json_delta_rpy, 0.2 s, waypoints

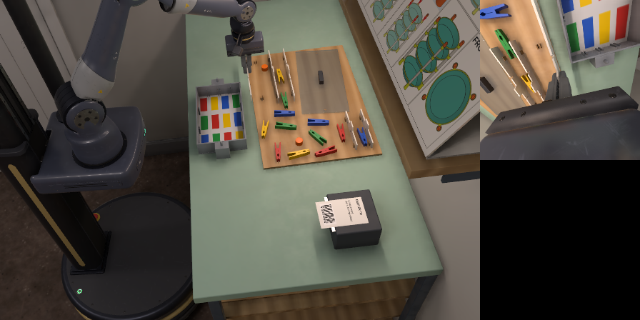R 510 240 933, 1 1 -100, -100 -7 -1, 2. Base. Camera 542 -936 1922, -5 63 -77, 100 -2 -8

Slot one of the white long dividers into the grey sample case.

{"arm": {"position": {"x": -33.4, "y": -37.2, "z": 5.3}, "rotation": {"roll": -1.0, "pitch": 0.4, "yaw": 0.0}, "grip": 0.00}}
